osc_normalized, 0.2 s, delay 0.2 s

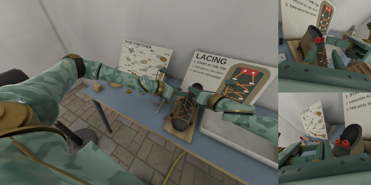R 588 23 214, 61 72 -34, 64 -70 -32, 3. L 560 56 198, 59 -74 -32, -64 -67 37, 46. Base. Camera 134 44 574, 58 37 -72, 54 -84 0

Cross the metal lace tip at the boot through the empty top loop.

[0.000, 0.000, 0.000, 0.000, 0.000, 0.000, 1.00, 0.020, -0.036, -0.022, 0.007, -0.011, 0.000, 0.74, 0.000, 0.000, 0.000]
